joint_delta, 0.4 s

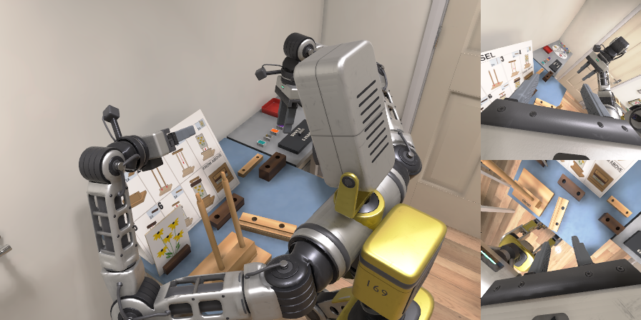R joints 116 44 -69 106 -54 105 20, 337 -132 1141, 1 25 -97, 83 -55 -14, 42. L joints 74 45 -13 100 -66 89 14, 413 172 1243, 26 -91 -33, -83 -39 41, 82. Torso joints 335. Base. Camera -173 549 1722, 55 -54 -64, -73 -68 -5

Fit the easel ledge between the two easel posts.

L599467372479429536653500
